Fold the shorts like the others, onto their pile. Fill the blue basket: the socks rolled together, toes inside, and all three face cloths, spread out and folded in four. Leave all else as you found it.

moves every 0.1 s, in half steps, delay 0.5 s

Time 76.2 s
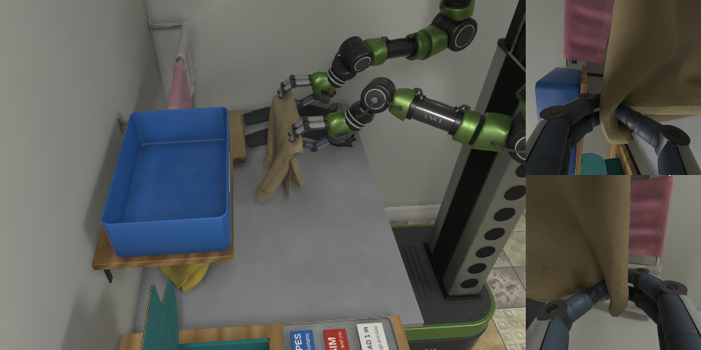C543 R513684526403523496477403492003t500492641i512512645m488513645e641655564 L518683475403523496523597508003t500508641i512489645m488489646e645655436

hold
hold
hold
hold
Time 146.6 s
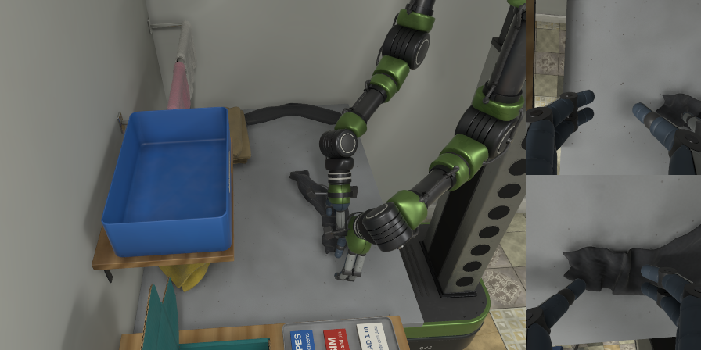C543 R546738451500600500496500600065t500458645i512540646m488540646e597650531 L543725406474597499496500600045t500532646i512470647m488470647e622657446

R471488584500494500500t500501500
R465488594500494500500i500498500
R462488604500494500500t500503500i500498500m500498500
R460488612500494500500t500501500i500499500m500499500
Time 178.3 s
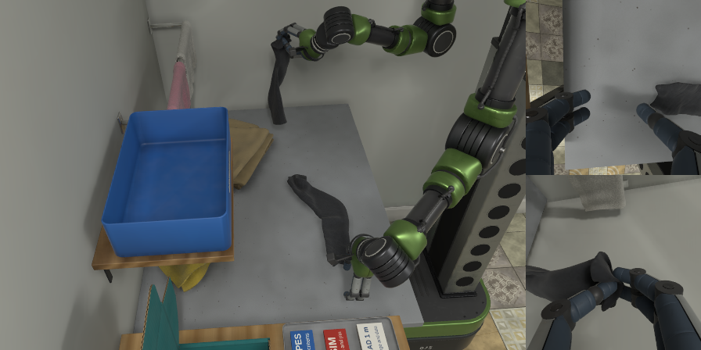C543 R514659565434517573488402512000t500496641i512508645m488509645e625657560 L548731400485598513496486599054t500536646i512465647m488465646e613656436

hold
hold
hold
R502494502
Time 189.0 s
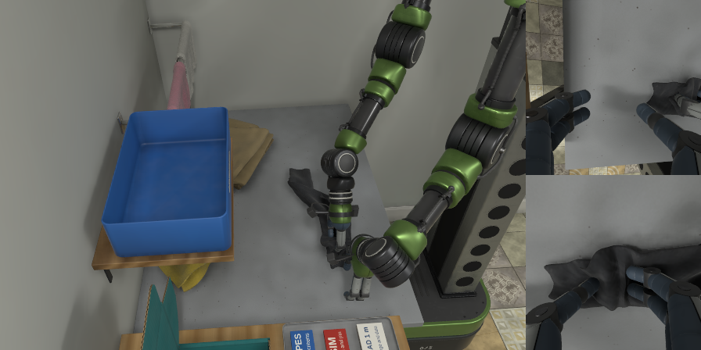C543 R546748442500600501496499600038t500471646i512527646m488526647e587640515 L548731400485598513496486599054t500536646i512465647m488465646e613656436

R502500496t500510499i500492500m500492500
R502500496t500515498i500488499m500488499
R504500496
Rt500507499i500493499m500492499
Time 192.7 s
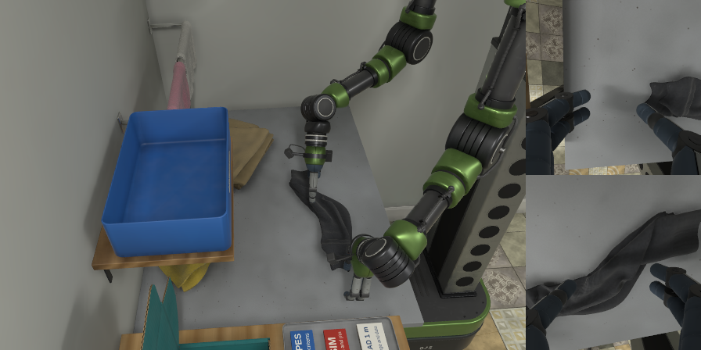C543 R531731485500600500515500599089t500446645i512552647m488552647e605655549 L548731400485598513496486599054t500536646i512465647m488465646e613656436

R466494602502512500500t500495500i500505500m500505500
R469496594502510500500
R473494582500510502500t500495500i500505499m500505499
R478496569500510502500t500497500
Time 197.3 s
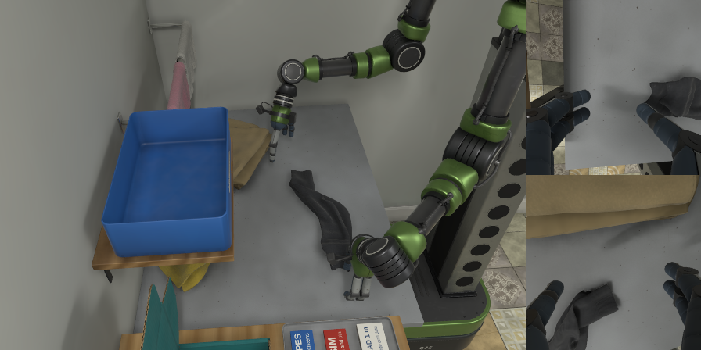C543 R508730524498600503542499591120t500431645i512568647m488568647e600665554 L548731400485598513496486599054t500536646i512465647m488465646e615666437

R464522466502514506500
R475522481
R481522491
R488526499
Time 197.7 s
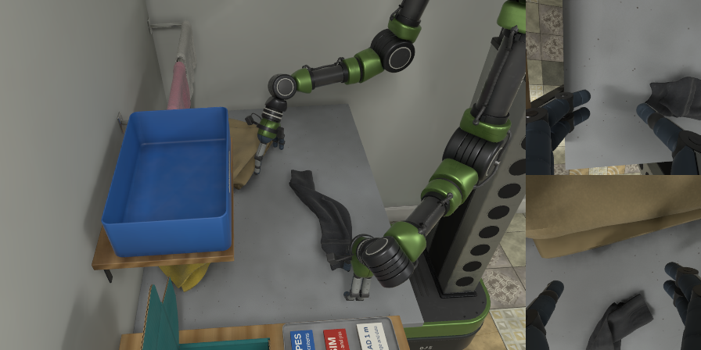C543 R498734513495600505552498585120t500431645i512568647m488568647e590662549 L548731399485598513496486599054t500536646i512465647m488465646e615666437

R490528501
R494530502
R492528500
R494528500
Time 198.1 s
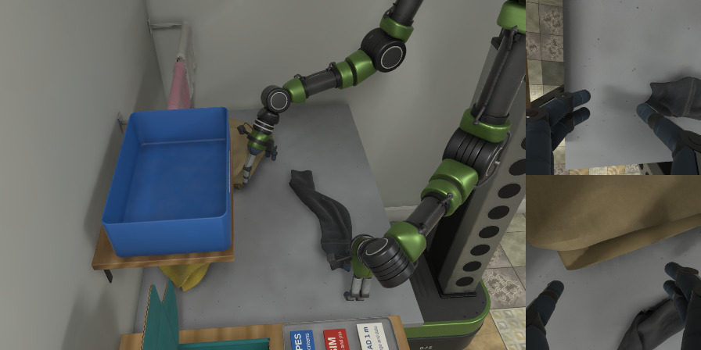C543 R492738507493599507558499581120t500431645i512568647m488568647e584659545 L548731399485598513496486599054t500536646i512465647m488465646e615666437

R496524502
R498518502
R500514502
hold
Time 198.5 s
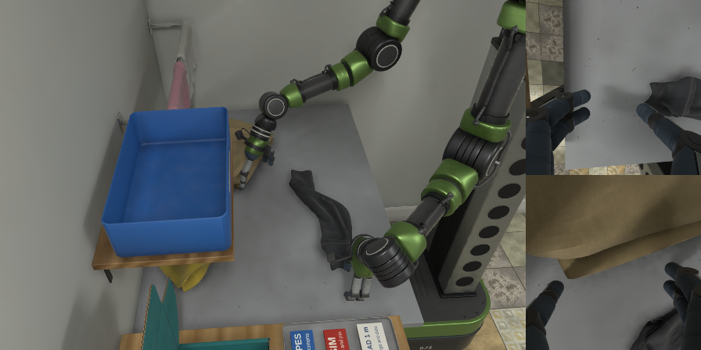C543 R490743507492599507559499581120t500431645i512568647m488568647e581658544 L548731399485598513496486599054t500536646i512465647m488465646e615666437

hold
hold
hold
R498498502
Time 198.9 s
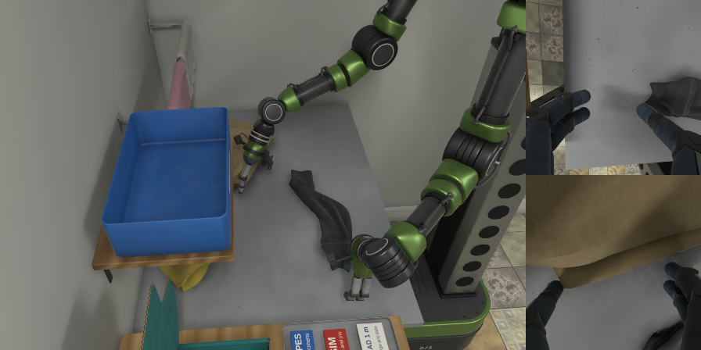C543 R489747507492599507559499581120t500431645i512568647m488568647e578656543 L548731399485598513496486599054t500536646i512465647m488465646e615666437

R496498504
R494498506
R492498508
R493498510
R493498512
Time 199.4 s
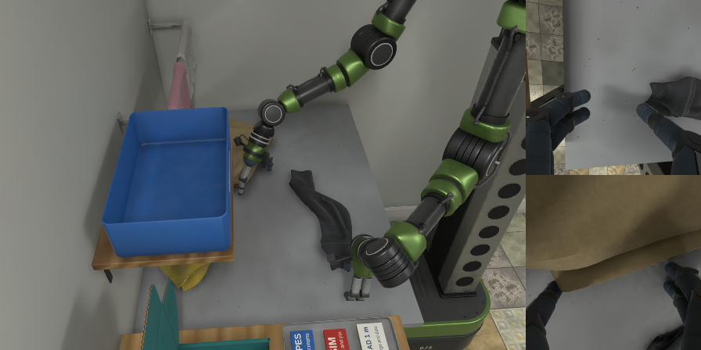C543 R489748507492599507559499581120t500431645i512568647m488568647e578656543 L548731399485598513496486599054t500536646i512465647m488465646e615666437

R497498516
R499498518500496500500
R501498522500494500500
R501498524500492500500
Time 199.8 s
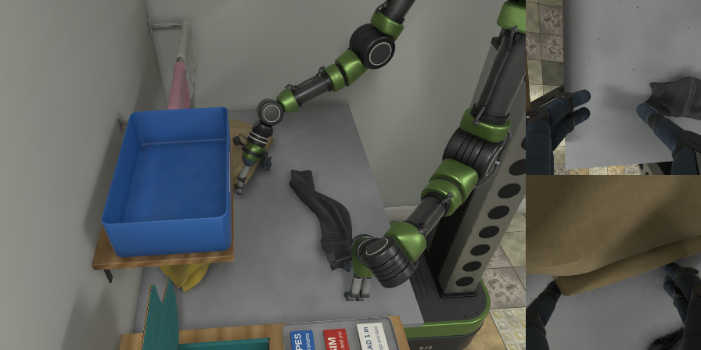C543 R487748508492599507558499581120t500431645i512568647m488568647e576655543 L548731399485598513496486599054t500536646i512465647m488465646e615666437

R503500526500492500500t500502501
R504500528500490500500
R504498528500490500500t500503501
R502498528500488500500
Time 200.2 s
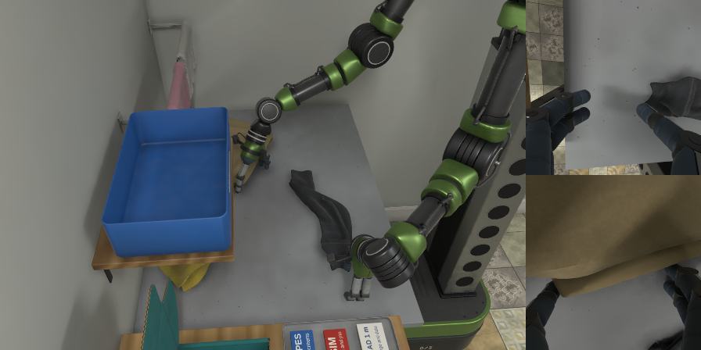C543 R487747510492599507557499582121t500429645i512568647m488568647e576655544 L548731399485598513496486599054t500536646i512465647m488465646e615666437

R500498528500490500500t500504501
R499498526500490500500t500504501
R499498524500490500500
R499498524500490502500t500504501
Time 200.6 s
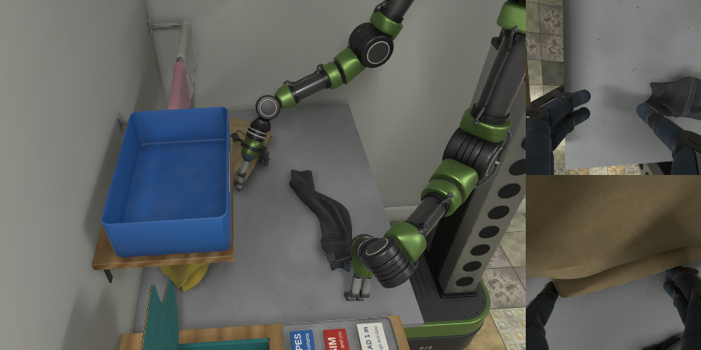C543 R487748513492599506552499585122t500429645i512568647m488568647e577656546 L548731399485598513496486599054t500536646i512465647m488465646e615666437

R499498524500488502500
R499498524500488500500
R498498526500488500500t500503501
R497500526500490500500
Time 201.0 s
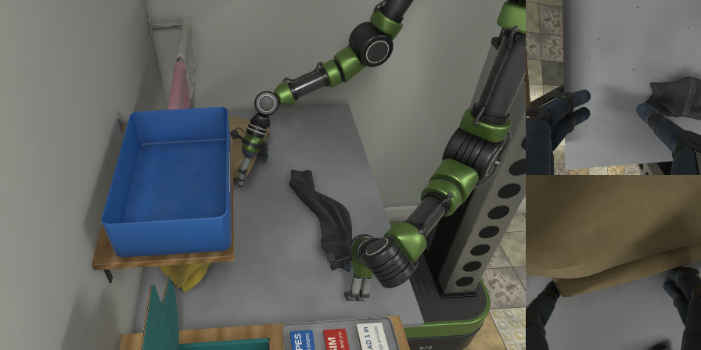C543 R487748517492599506548499588121t500430645i512569646m488568647e577656548 L548731399485598513496486599054t500536646i512465647m488465646e615666437

R496500526500490500500
R496498528500488500500
R496498530500488500500i500498501
R496498530500488500500
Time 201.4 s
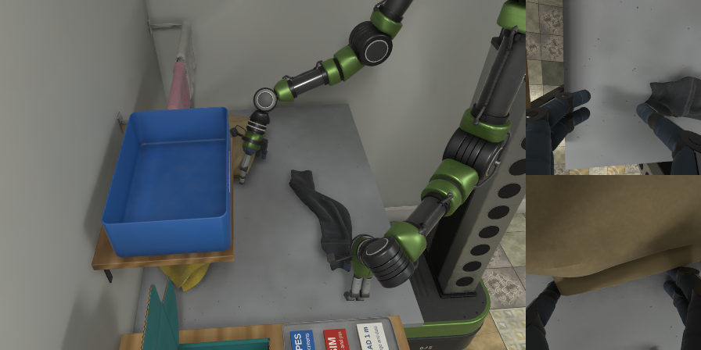C543 R487747521491599505542499591120t500431645i512569646m488568647e576656550 L548731399485598513496486599054t500536646i512465647m488465646e615666437

R494498528502488500500t500502501
R494498526502488500500
R495498522500490500500
R497500516500490500500
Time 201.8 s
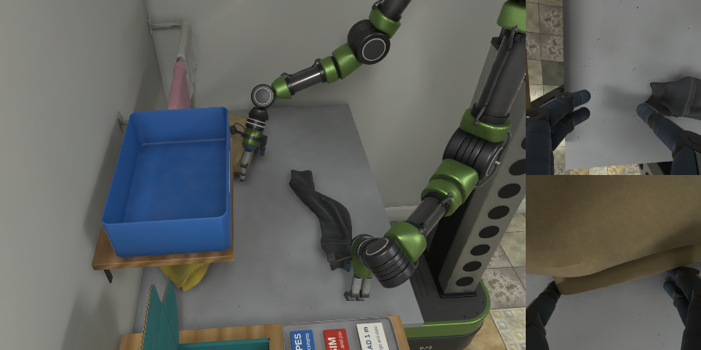C543 R486748525491599504537499593120t500431645i512569646m488568647e575656551 L548731399485598513496486599054t500536646i512465647m488465646e615666437

R499498512t500502501
hold
hold
Ri500498500
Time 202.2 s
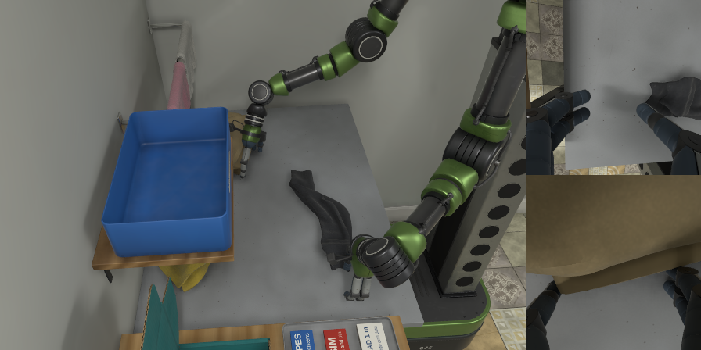C543 R485748529491599504532499595120t500431646i512568647m488568647e573655553 L548731399485598513496486599054t500536646i512465647m488465646e615666437

hold
hold
R500500502500496500500
R500500504500494500500
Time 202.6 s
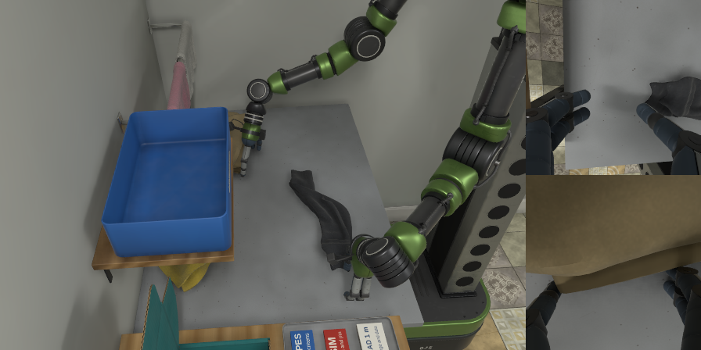C543 R485747530491599504529499596120t500431646i512568647m488568647e573654553 L548731399485598513496486599054t500536646i512465647m488465646e615666437

R500498508500492500500
R499498510500490500500i500498501
R499498514500488500500t500502500
R499498514500488500500
R499498516500486500500
R499498516500486500500t500501500
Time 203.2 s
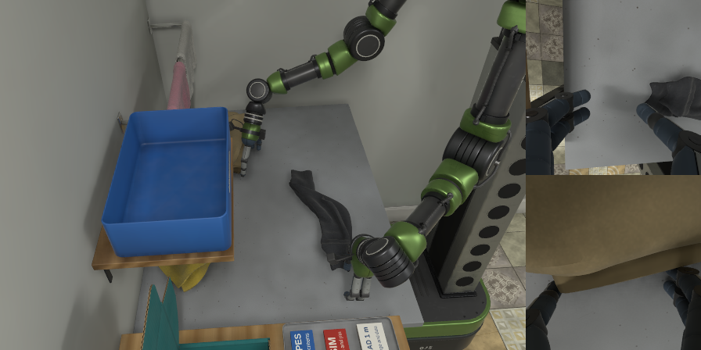C543 R485748531491599504528499596120t500431646i512568646m488568647e572654553 L548731399485598513496486599054t500536646i512465647m488465646e615666437

R499498516500486500500
R497498514500488502500
R497498514500488500500
R497500514500488500500
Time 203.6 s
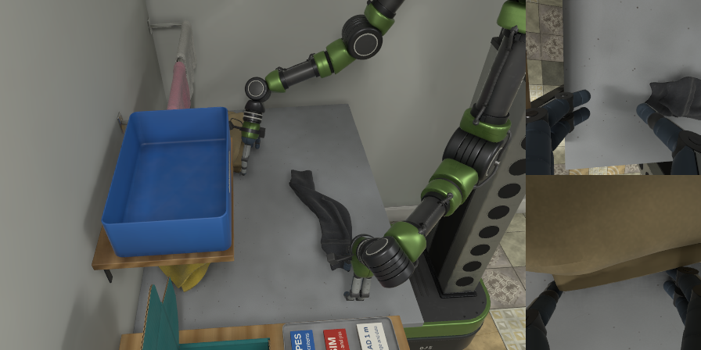C543 R484748533490599503523499597119t500432646i512568647m488568647e571653554 L548731399485598513496486599054t500536646i512465647m488465646e615666437

R499500514500488500500
R499500514500488500500t500499500
R499498512500490500500i500501500
R498498508498490500500
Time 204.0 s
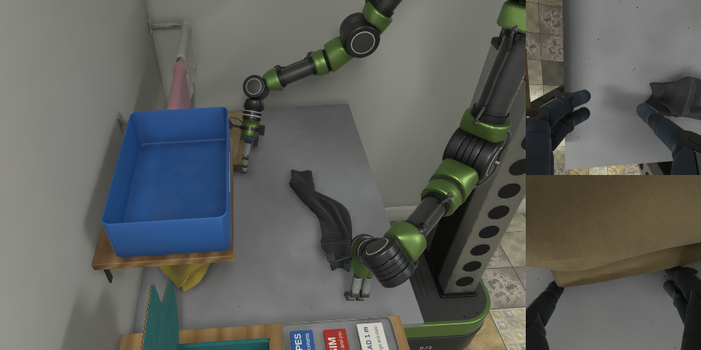C543 R484747535490599503516499599118t500432645i512567647m488568647e569652555 L548731399485598513496486599054t500536646i512465647m488465646e615666437

Ri500503499
hold
Ri500503499
Ri500503499
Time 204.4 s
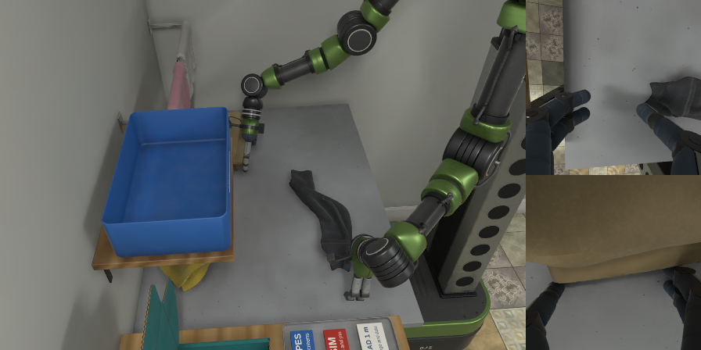C543 R483748537490599503510498599118t500431645i512565647m488568647e567651556 L548731399485598513496486599054t500536646i512465647m488465646e615666437

Ri500504499
R502498502
hold
Ri500503499
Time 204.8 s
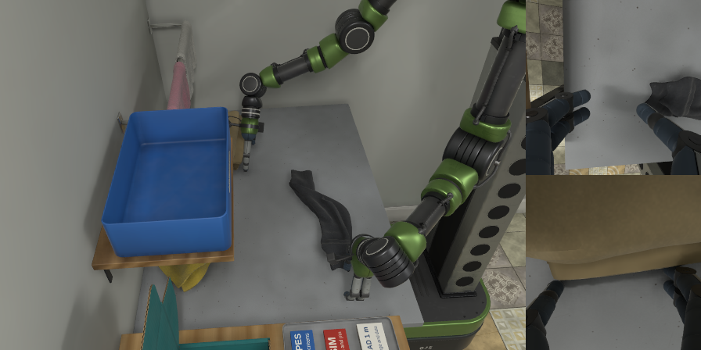C543 R483748537490599502508499600119t500431645i512567647m488568647e566650556 L548731399485598513496486599054t500536646i512465647m488465646e615666437

R506498502 L502500504498500498500
R510498499 L500500506494500498500
R516498499 L500502508492500496500
R524496497i500499500 L501502510490500497500
R528494496 L501504512490500495500
R532494498t500503500i500495500m500497500 L501504514490500495500
R536492504500498500500t500505501i500496501m500496501 L499504516492500494500
R539490510500496500500t500503500i500496500m500497500 L499506520
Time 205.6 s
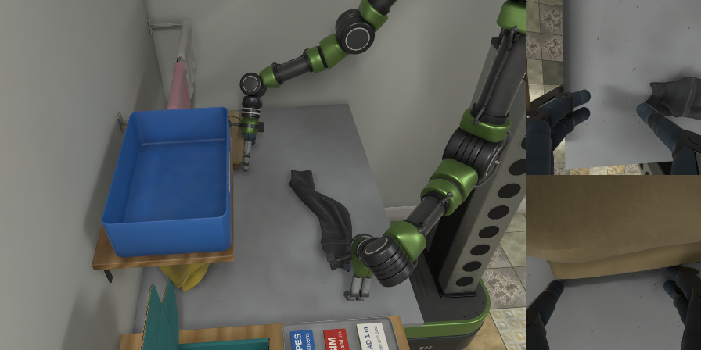C543 R483747537490599501507499600121t500431645i512570646m488568647e567651556 L548732400486598512496488599054t500536646i512465647m488465646e615666438

R545486519500494498500t500504501i500496501m500497501 L499506526496500496500
R550484529500492498500t500511502i500491502m500492502 L500508532498500496500
R556480539500492496500t500504500i500495500m500496500 L500508538498500494500
R561478547500490496500m500498499 L500510542
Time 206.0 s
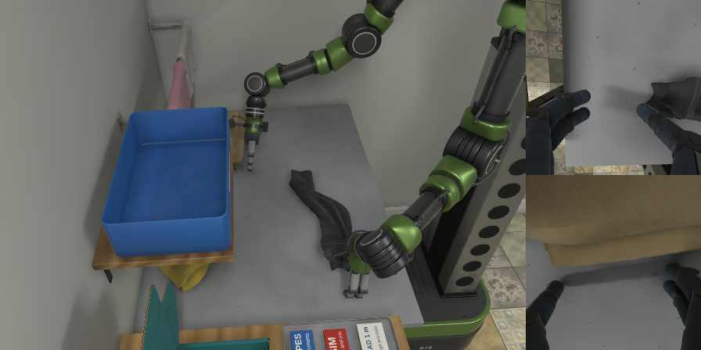C543 R488747537490599501507499600117t500433646i512567646m488566647e574655556 L548732401489599506496493600054t500536646i512465647m488465646e616666440

R567474554500490496500t500500499i500498499m500499499 L499510546498500496500
R570472560500488496500t500502499i500497499m500498499 L499510548498500496500
R572470564502488494500i500496500m500496500 L499510550498500496500
R572470568502488494500t500503500i500495500m500496500 L499510552498500496500
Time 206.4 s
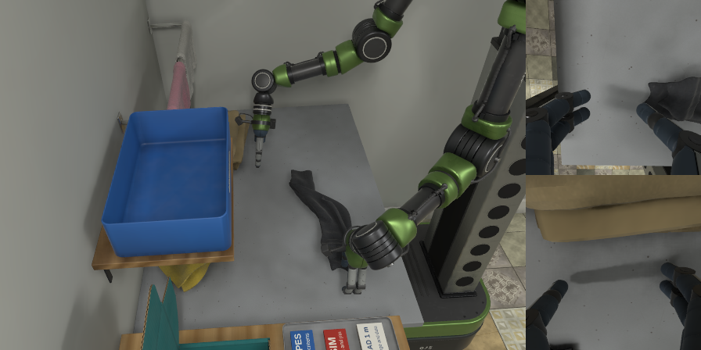C543 R495745540491600501504499600103t500440647i512560648m488561648e583660558 L547734406491600504496496600054t500536646i512465647m488465646e618667442

R572470570502488494500t500504500i500495500m500496500 L499510552
R570470570500488494500t500504500i500495500m500496500 L499510552498500496500i500499500m500499500
R568470566500486494500t500504500i500495500m500496500 L499510550
R566472564500488494500t500507500i500495500m500492500 L499508548
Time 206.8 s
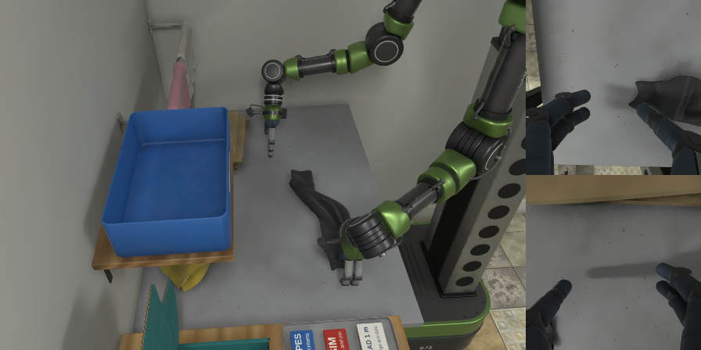C543 R505741548492600500498500600098t500442646i512556647m488558647e594663560 L547735413494600503496497600054t500536646i512465647m488465646e620667445

R560474561500488496500t500504500i500495500m500496500 L499508544500500498500
R555476555500488496500t500507500i500495500m500493500 L498508540500500496500
R547478547500490496500t500504500i500495500 L500506536
R540482540502490496500t500508500i500495500m500492500 L500504530
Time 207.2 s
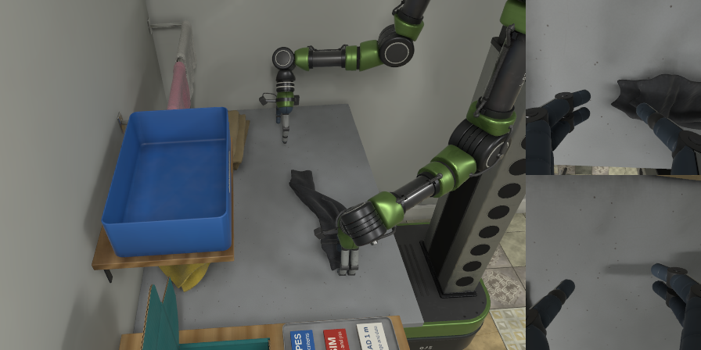C543 R516736559495600500491500600089t500446646i512551647m488553647e602665562 L547737421497600501496498600055t500536646i512465647m488465646e623667447

R530486530502492496500t500504500i500495500m500495500 L501504522500500498500
R521490521502492496500t500504500i500495500m500495500 L501502514
R513494511i500498500m500498500
R506496506t500510498i500493499m500493499 L500500504
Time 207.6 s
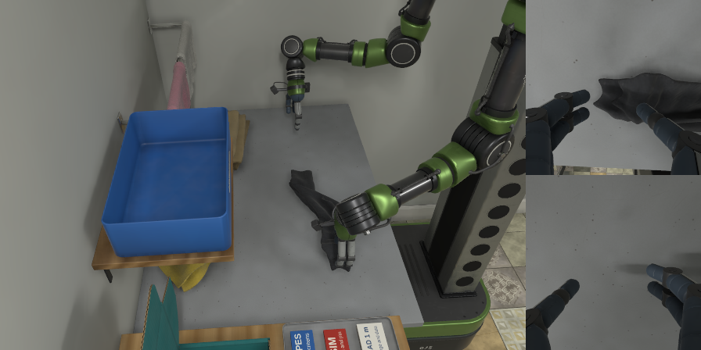C543 R526732569497600499484500599077t500452646i512545647m488547647e607666562 L546739428498600501496499600055t500536646i512464647m488464646e624667448

Rt500502500i500498500m500498500
Rt500509499i500492499m500492499
Rt500498500i500502500m500501500
Rt500498500
